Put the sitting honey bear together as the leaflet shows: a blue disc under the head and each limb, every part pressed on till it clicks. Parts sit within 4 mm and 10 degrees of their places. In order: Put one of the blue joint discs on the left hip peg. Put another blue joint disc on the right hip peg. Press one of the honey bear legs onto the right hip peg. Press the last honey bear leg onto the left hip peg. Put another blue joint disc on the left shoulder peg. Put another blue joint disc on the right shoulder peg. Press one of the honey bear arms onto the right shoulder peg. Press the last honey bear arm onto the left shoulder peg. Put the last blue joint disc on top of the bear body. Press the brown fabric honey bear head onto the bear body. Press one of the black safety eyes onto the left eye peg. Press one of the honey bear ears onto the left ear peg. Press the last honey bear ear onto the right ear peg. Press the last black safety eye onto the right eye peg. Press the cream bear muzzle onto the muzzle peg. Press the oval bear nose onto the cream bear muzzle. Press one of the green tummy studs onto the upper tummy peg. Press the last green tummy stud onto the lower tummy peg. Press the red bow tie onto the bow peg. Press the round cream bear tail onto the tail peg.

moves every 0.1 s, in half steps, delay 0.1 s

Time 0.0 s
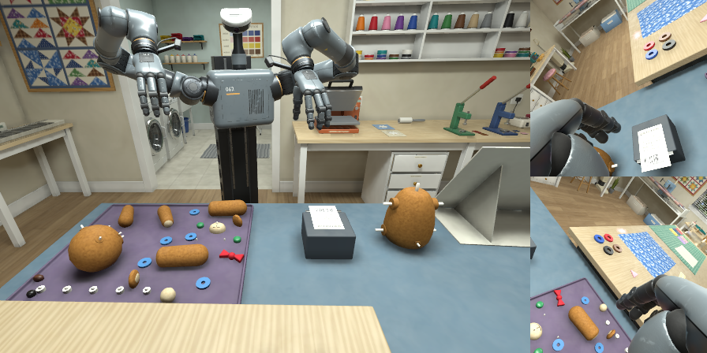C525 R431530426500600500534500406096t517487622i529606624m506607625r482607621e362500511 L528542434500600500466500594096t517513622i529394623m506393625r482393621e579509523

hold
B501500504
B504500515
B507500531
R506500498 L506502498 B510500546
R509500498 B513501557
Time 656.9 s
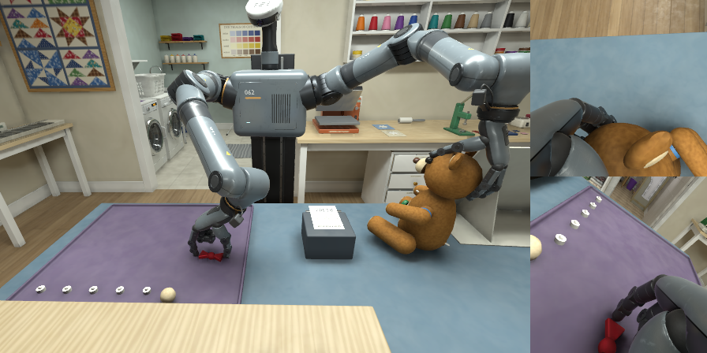C525 R465615382500600500403500522041t517508624i527588625m506544575r487540567e447522438 L610565387460580546447439559096t517515621i529396623m506394623r483403621e610494468

Rt503544489i496455488
R503504497t505547485i496454484m500500497r500500497
Rt508548483i496452482m500500497r500500497
Ri496451481m500500497r500500497
Rm500500497r500500497
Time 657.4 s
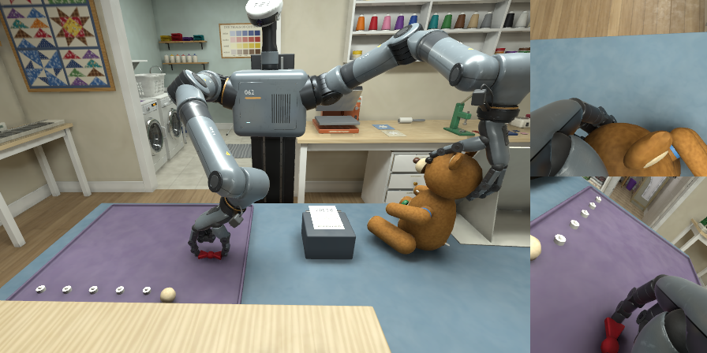C525 R465615382500600500403500522032t511515623i527583625m506544571r487540563e447522438 L610565387460580546447439559096t517515621i529396623m506394623r483403621e610494468

Rt512546483m500500497r500500497
hold
Ri496449481m500500497r500501497
hold
hold
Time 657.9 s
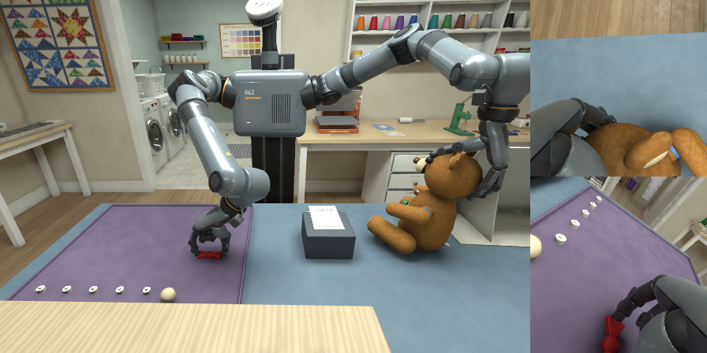C525 R465615382500600500403500522031t512517623i527584625m506544566r487540559e447522438 L610565387460580546447439559096t517515621i529396623m506394623r483403621e610494468

Rt512545483i496449480m500501498r500501499
hold
hold
L503520500
hold
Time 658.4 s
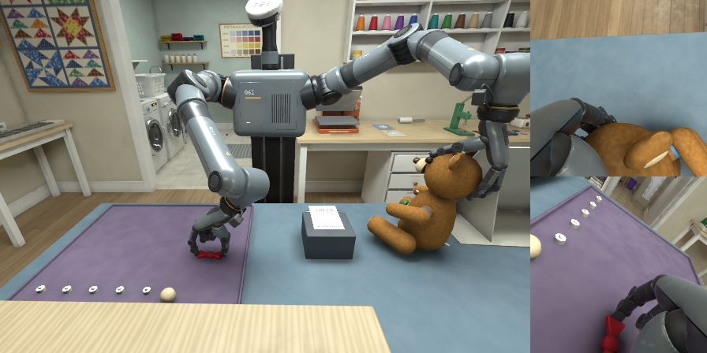C525 R465615382500600500403500522032t514517623i527585624m506545564r487542557e447522438 L610565387460579546447439559096t517515621i529396623m506394623r483403621e610494468

hold
hold
R506476498502504499500
R516448500502510496500
R542436506505526485500
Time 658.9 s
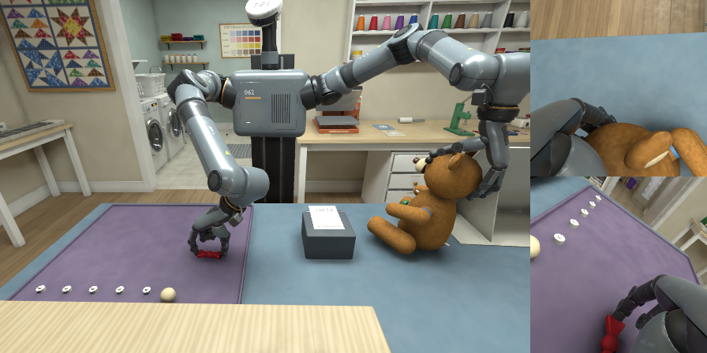C525 R465613382501600500403501524032t515517623i527585624m506545564r487542557e447521438 L610565387460579546447439559096t517515621i529396623m506393623r483403621e610494468

R572438517509544474500t511545483i496448481r500501500
R593446523511554467500t511547480i496447478
R603456525511554467500
R610462527513552468500
R613466528513550468500
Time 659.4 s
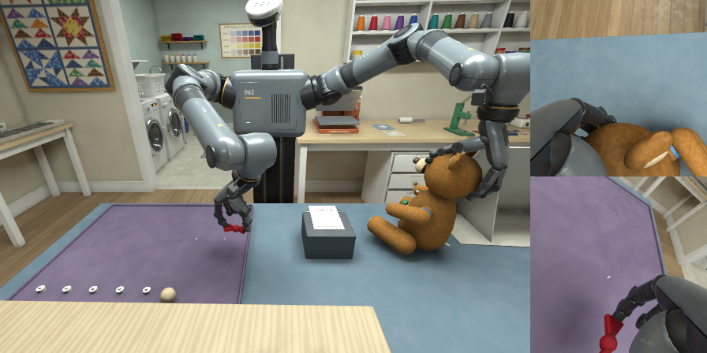C525 R482597386522598502419517555030t518518623i527584624m506545564r486543557e446518439 L610565387460580546447439559096t517515621i529396623m506394623r483403621e610494468

R614470529510550468500
R614472529510550468500
R615474528511550467500
R618476528511550467500t506545481i495444478e494510500
R620478527511550470500
